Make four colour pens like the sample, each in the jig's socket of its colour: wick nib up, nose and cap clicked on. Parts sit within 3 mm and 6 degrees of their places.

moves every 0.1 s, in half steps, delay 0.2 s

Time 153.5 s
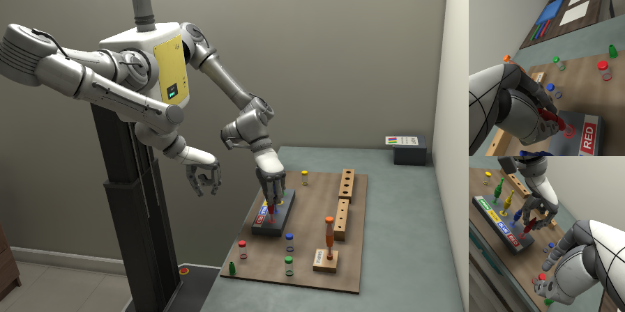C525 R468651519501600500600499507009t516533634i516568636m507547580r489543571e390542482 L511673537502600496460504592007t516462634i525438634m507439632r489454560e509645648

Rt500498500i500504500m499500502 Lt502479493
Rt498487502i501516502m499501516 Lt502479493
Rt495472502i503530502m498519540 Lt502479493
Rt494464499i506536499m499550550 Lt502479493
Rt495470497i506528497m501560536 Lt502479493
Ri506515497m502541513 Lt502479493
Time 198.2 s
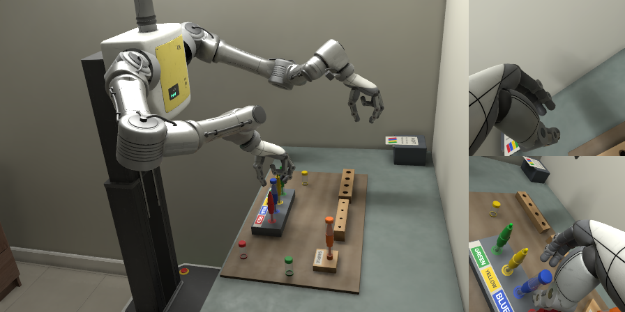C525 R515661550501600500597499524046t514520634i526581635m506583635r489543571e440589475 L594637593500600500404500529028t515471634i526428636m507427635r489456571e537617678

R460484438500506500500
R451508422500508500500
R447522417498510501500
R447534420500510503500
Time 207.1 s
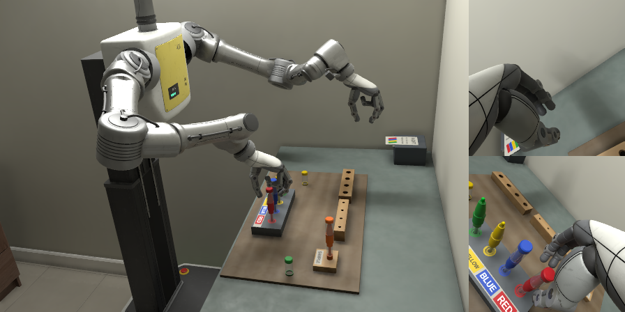C525 R512664537500600500600500506047t513518634i526581635m507581635r489543570e430588473 L594637593500600500404500529028t515471634i526428636m507427635r489456571e537617678

R519442543500496500500
R534462570e580514518
R544482587498496501500
R548498593498494501500
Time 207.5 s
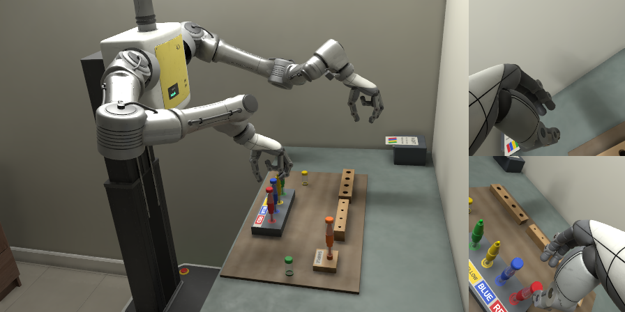C525 R515652543500600500600500508046t513519634i526582635m507582635r489543571e439585475 L594636593500600500404500528028t515471634i526428636m507427635r489456571e537617678

R546510593500494500500
R543518593502494499500
R542524591500494497500
R542530591499494498500
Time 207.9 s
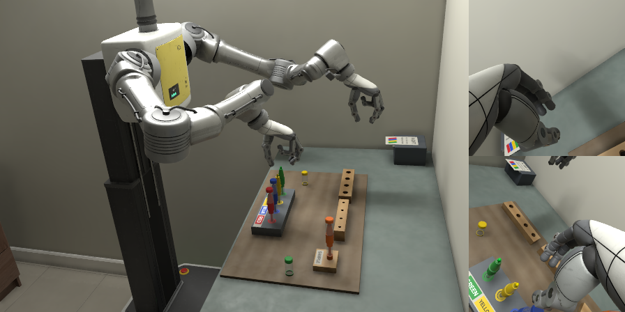C525 R525653563499600500599501512046t513519634i526582635m507582635r489543571e461595485 L594637593500600500404500528028t515471634i526428636m507427635r489456571e537617678

R543534590500494500500
R543540585502494499500
R540548582500494497500
R537554577500494497500
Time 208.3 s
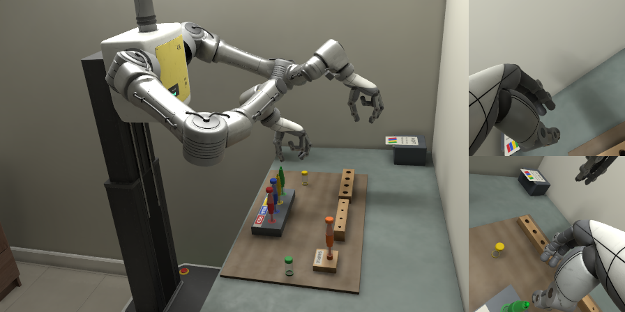C525 R535660583499600500599501516046t513519634i526582635m507582635r489543571e478605500 L594637593500600500404500528028t515471634i526428636m507427635r489456571e537617678

R532560571500494497500
R525562558e521548556
R517552537502498499500e509540540
R509536519502498499500e501526522
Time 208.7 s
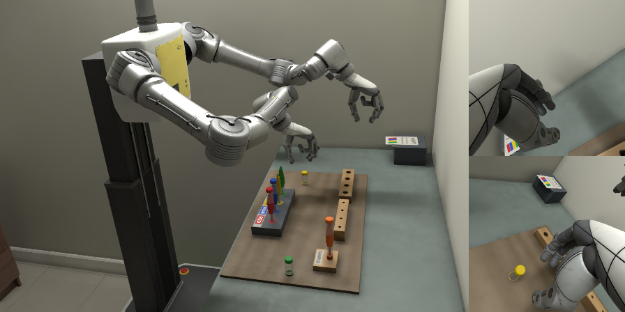C525 R543673599500600499598500521046t513519634i526582635m507582635r489543571e487614514 L594637593500600500404500528028t515471634i526428636m507427635r489456571e537617678

R502518506
hold
hold
hold
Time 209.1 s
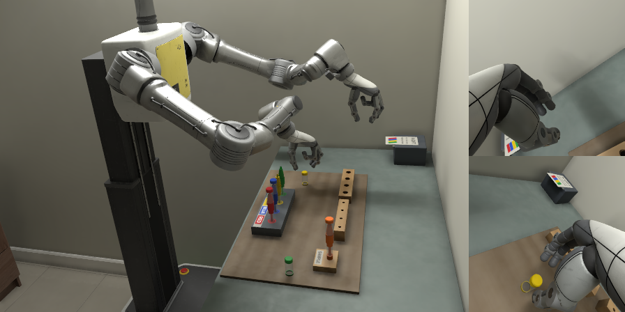C525 R545680603500600500598500522046t513519634i526582635m507582635r489543571e487618517 L594637593500600500404500529028t515471634i526428636m507427635r489456571e537617678

hold
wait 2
R498500497
hold
R497498500
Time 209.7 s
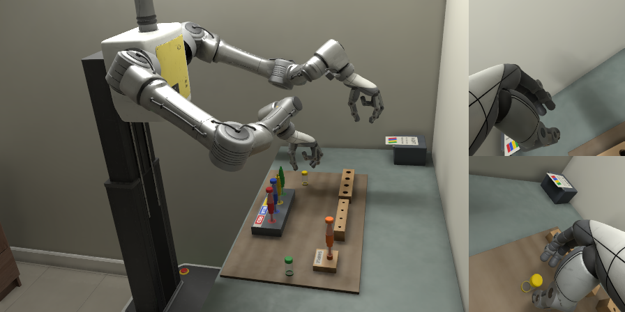C525 R545680603500600500598500522046t513519634i526582635m507582635r489543571e487618517 L594637593500600500404500529028t515471634i526428636m507427635r489456571e537617678

hold
R498498501
R498506501t501504500i500497500m500497500
R498516501t501505500i500495500m500496500
R497526500t501505500m500496500
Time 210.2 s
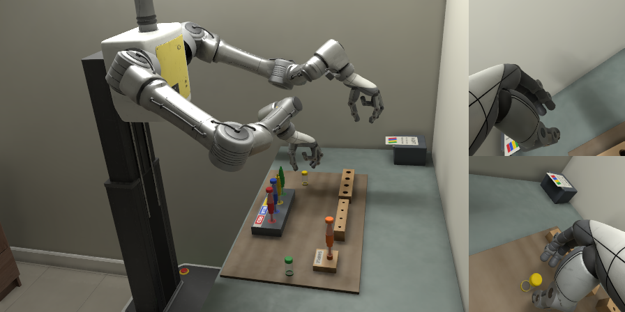C525 R545680603500600500598500522045t514520634i526581635m507581635r489543571e487618517 L594637593500600500404500529028t515471634i526428636m507427635r489456571e537617678

R497532500t501504500i500495500m500496500
R498530501t501504500i500496500m500496500
R497522502t501504500i500495500m500496500
R498514501t501504500i500495500m500496500
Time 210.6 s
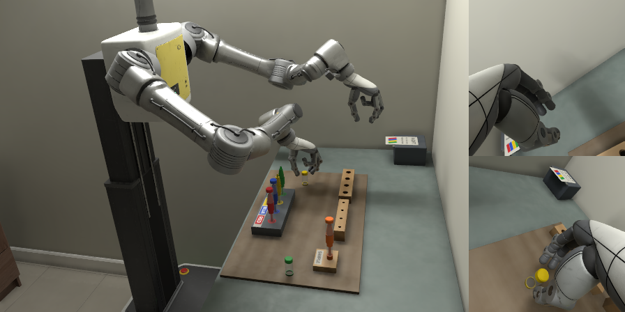C525 R545687603500600500598500522033t515526634i526575635m507575635r489543571e485621518 L594637593500600500404500529028t515471634i526428636m507427635r489456571e537617678

Rt501504500i500495500m500496500
Rt501504500i500495500m500496500
Rt501504500i500495500m500496500
R497498500t501504500i500495500m500496500
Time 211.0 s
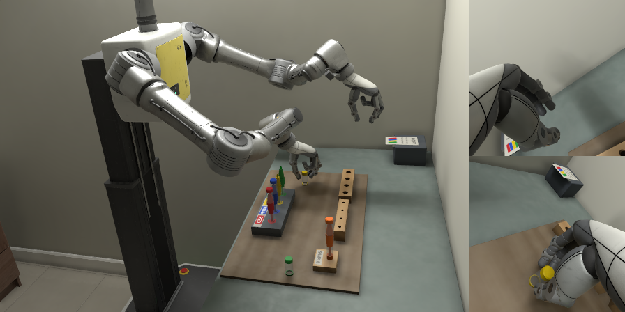C525 R545689603500600500598500522023t515531634i526569635m507570635r489543571e485622518 L594637593500600500404500529028t515471634i526428636m507427635r489456571e537617678

Rt501504500i500495500m500496500
Rt501504500i500495500m500496500
Rt500499500i499500500m500496500
Rt500502499i499498499m499500500
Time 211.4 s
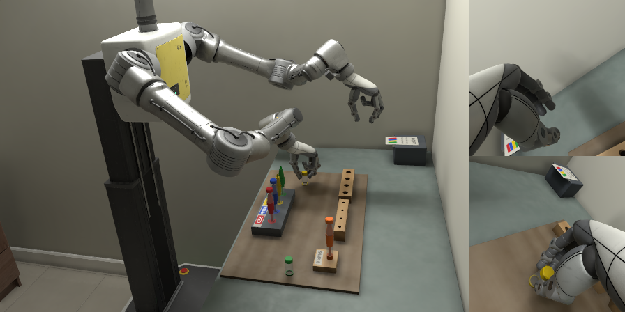C525 R545689603500600500598500522015t516534635i526564636m507566635r489543571e485622518 L594637593500600500404500529028t515471634i526428636m507427635r489456571e537617678

Rt501511497i499494498m499497498r500500499
Rt502519494i499490497m499494497r500500497
Rt502521493i498489496m500492496
Rt502520493r500500497
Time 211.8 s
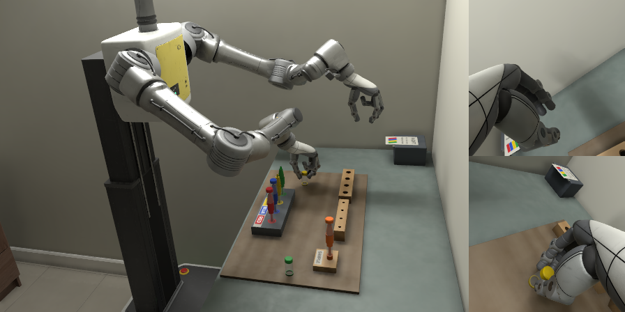C525 R545689603500600500598500522013t516535634i526563636m506565635r489544570e485622518 L594637593500600500404500529028t515471634i526428636m507427635r489456571e537617678

Rt501519494i497489496m500492497r500500497
Rt501520494m500492497r500500497
R498488501t501520493i498488496r500500497
R497472500t501520493r500501497
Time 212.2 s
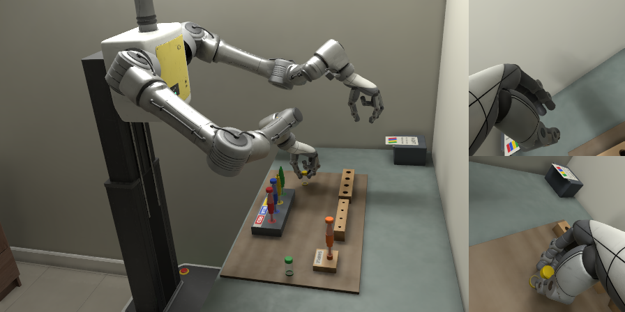C525 R545689603500600500598500522012t516536634i526563636m507564635r489544566e485622518 L594637593500600500404500529028t515471634i526428636m507427635r489456571e537617678

R492448493t501520493r500501497
R485420483500498500500t501520493m499491496r500501497e503462473
R478404469t501521493r500501498e495452459
R467408455t501521492
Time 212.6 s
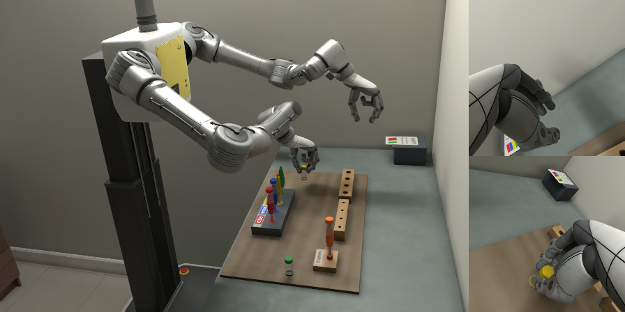C525 R544678601500600500598500522012t516536634i527563636m507565635r489545562e486616514 L594637593500600500404500529028t515471634i526428636m507427635r489456571e537617678

R458416442t501521492i497488495r500502499
R450424432t501521492
R446436423498498501500t501521493
R443446418t501521493
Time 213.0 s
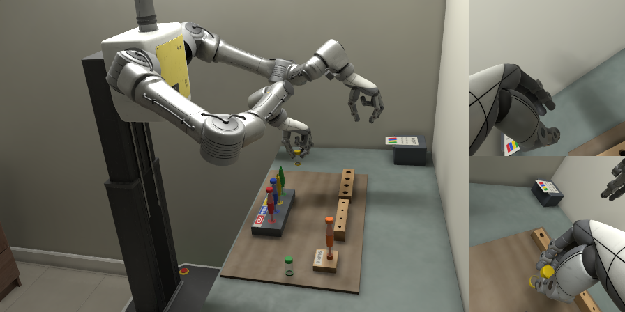C525 R536660588501600500597499522011t516536634i527563635m506565635r489547560e480604501 L594637593500600500404500529028t515471634i526428636m507427635r489456571e537617678

R441464416t501521493
R440480415t501521493
R449496426500498503500t501521493
R465510452t501521493
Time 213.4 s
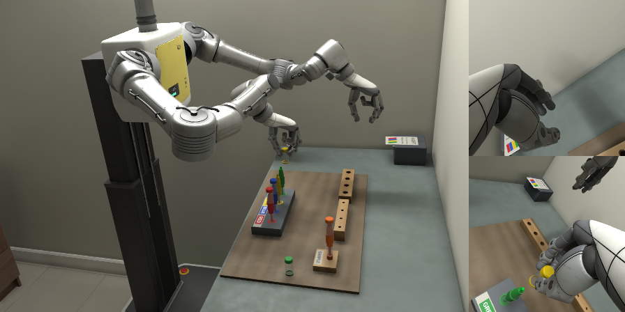C525 R524651570501600500597499523011t516536634i527563635m506564635r489547560e462593485 L594637593500600500404500529028t515471634i526428636m507427635r489456571e537617678

R481514477t501521492
Rt501521492
Rt501521492
Rt500521493
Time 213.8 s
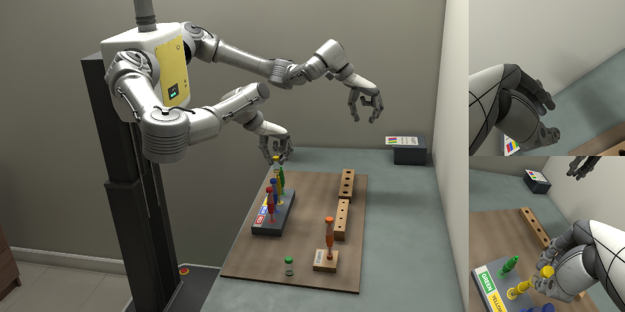C525 R519653563500600500597500524011t516536634i527563635m506564635r489547560e453591480 L594637593500600500404500529028t515471634i526428636m507427635r489456571e537617678

Rt500521493
Rt500521493
Rt500521492
Rt500521492
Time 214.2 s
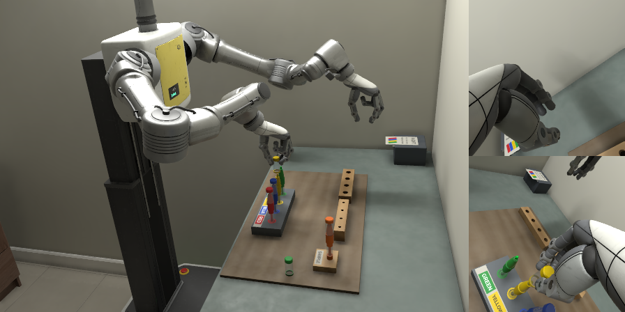C525 R519653563500600500597500524011t516536634i527563635m506564635r489547560e453591480 L594637593500600500404500529028t515471634i526428636m507427635r489456571e537617678

Rt500521492
Rt500521492
Rt500521492
Rt500521493
R498500504t500524491i496485495m500489495
R499510506t501530487i496483493m500486493
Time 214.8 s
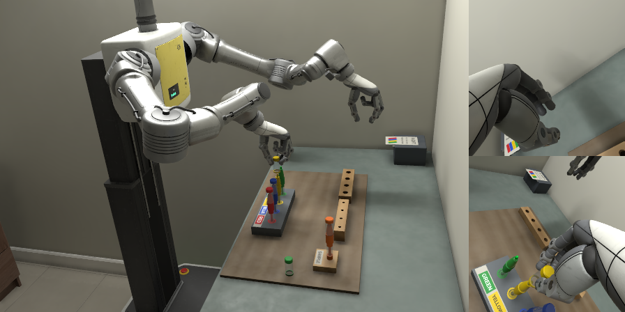C525 R519653563500600500597500524011t516536634i527563635m506564635r489547560e454591480 L594637593500600500404500529028t515471634i526428636m507427635r489456571e537617678

R499520506t501531486i496482492
R498534504t501531486i496482492
R497546502t501531486
R497542502t501531486
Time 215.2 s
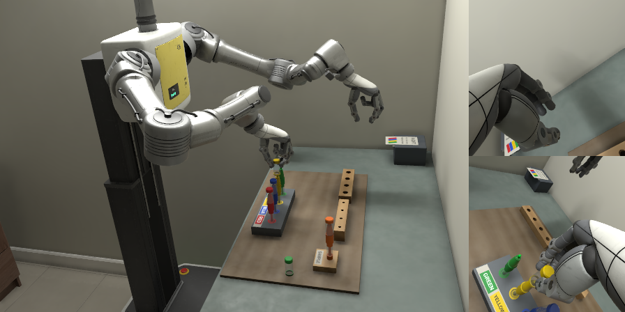C525 R519658563500600500597500524011t516537634i527562635m507564635r489547560e454594481 L594637593500600500404500529028t515471634i526428636m507427635r489456571e537617678

R498530504t501531486
R500520503t501531486
R498516501t501531486
R497516502t501531487
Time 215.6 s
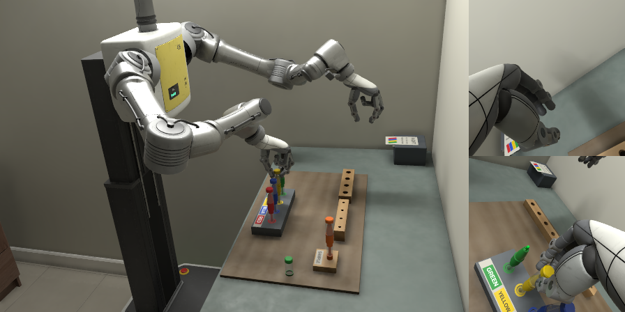C525 R519666563500600500597500524011t516537634i526562635m507564634r489547560e453599482 L594637593500600500404500529028t515471634i526428636m507427635r489456571e537617678

R497520502t501531487
R497526500t501531487
R496530498t504532486i496484493
R496528498t504532486
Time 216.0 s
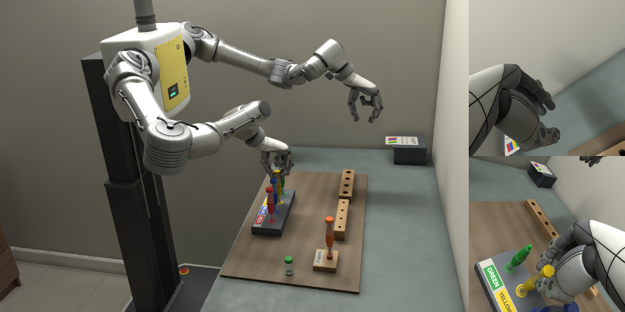C525 R519667564501600500597499524011t516536634i526562635m507564634r489547560e453600482 L594636593500600500404500529028t515471634i526428636m507427635r489456571e537617678

Rt504532486
Rt504532486
Rt504532486
Rt503525491i497488496m499489496
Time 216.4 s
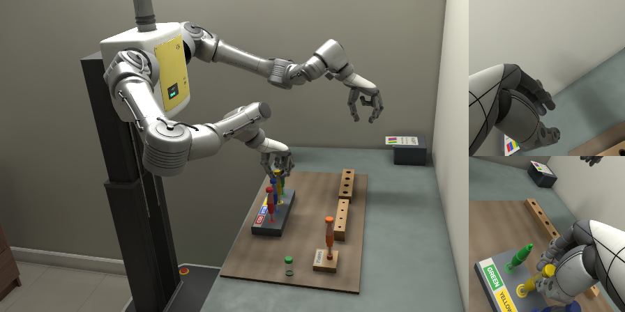C525 R519667564501600500597499524011t516536634i526562635m507564633r489547560e453601482 L594637593500600500404500529028t515471634i526428636m507427635r489456571e537617677

R496514498t501509498i499496499m500496499
R496506498t500499500i500501500m501500500
R496498498m500501500
R496490501t500500499m500502500
R497488502i500501500
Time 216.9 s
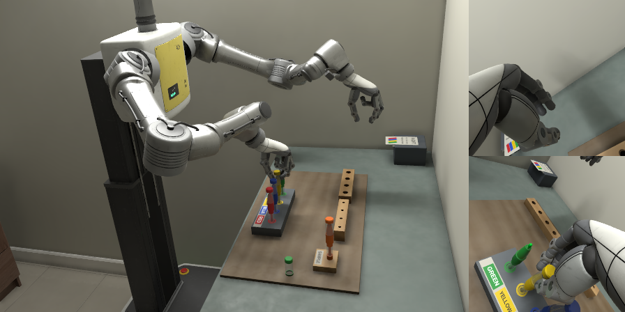C525 R519667563500600500597500524015t516533634i526563635m507565633r489547560e453600482 L594637593500600500404500529028t515471634i526428636m507427635r489456571e537617677

Rt500498500i500503500m500503500
Rt499494500i500509500m500508501r500499503
Rt498491500i500513500m500513501r500497506
Rt498490500i500513500m500513501r500497507
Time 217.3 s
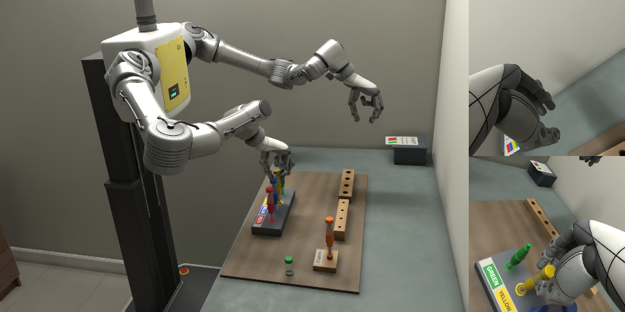C525 R519666563500600500597500524021t515531634i526567635m507569634r489547561e453599482 L594637593500600500404500529028t515471634i526428636m507427635r489456571e537617678

R500496503t499492500i500509500m500509501r500498507
R500484503
R498468501m500500501r500500503
R498452497500502500500m500499500
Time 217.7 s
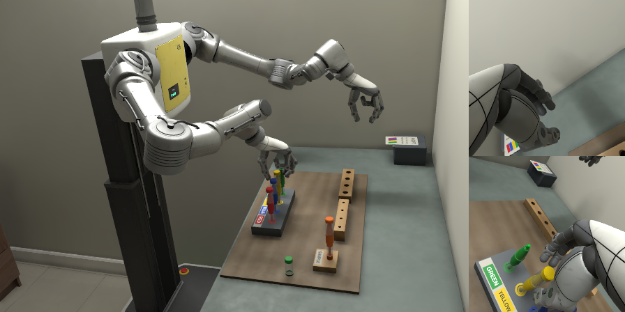C525 R519664563500600500597500524045t514521634i526581635m507582635r489543570e453598482 L594637593500600500404500529028t515471634i526428636m507427635r489456571e537617678

R496444488
R498458457500506500500
R496478424500510500500
R495496405500512500500
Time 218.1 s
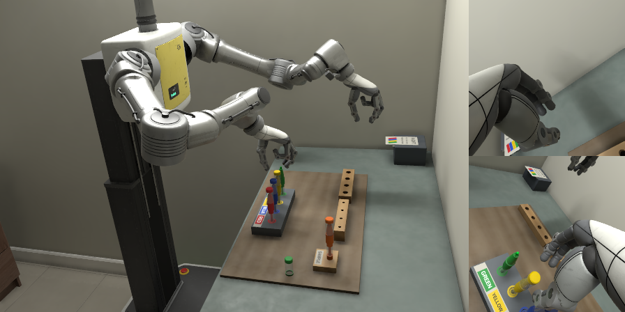C525 R519655558500600500598500522045t514520634i526581635m507581635r489543571e450590479 L594637593500600500404500529028t515471634i526428636m507427635r489456571e537617678

R497508398500512500500
R497516398500512500500
R496522399500514500500
R498524402500514500500
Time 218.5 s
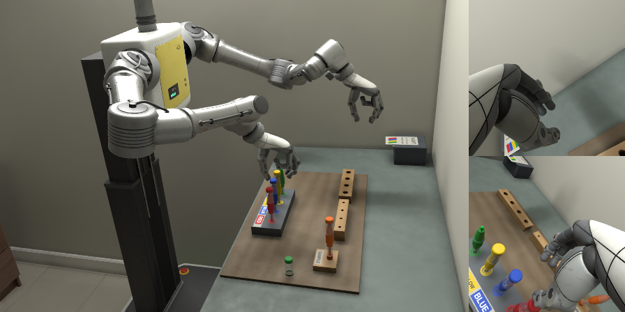C525 R518656536500600500599500513045t514520634i526581635m507581635r489543571e434582473 L594637592500600500404500529028t515471634i526428636m507427635r489456571e537617678

R498528402500514500500
R496532404499514498500
R495536405499514498500
R496540406499514498500
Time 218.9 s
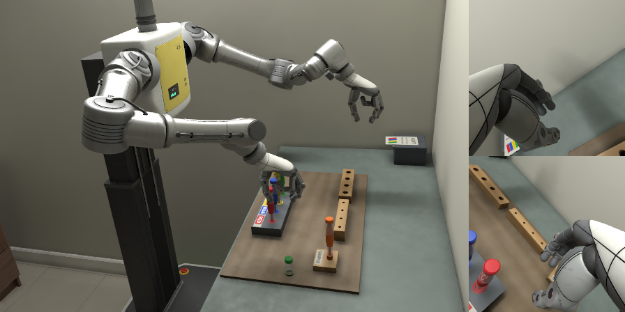C525 R518662514500600500600500502045t514520634i526581635m507581635r489544571e424579472 L594637593500600500404500529028t515471634i526428636m507427635r489456571e537617678

R498544410497514500500
R497548415498512501500
R497550425500512500500
R497542448499508498500
